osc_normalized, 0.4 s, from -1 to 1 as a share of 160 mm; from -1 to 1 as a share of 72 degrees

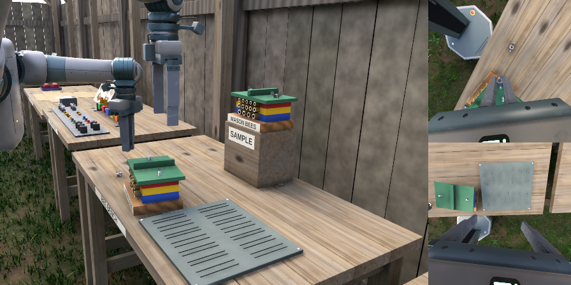R 482 -362 321, 0 0 -100, 0 -100 0, 128. L 441 20 134, 0 0 -100, 66 75 0, 17. Base. Camera 289 -1192 495, 34 90 -28, 94 -35 2

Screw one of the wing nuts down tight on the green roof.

[0.000, 0.000, 0.000, 0.000, 0.000, 0.000, -1.00, 0.195, -0.212, 0.090, 0.000, -0.004, 0.537, 0.90, 0.000, 0.000, 0.000]
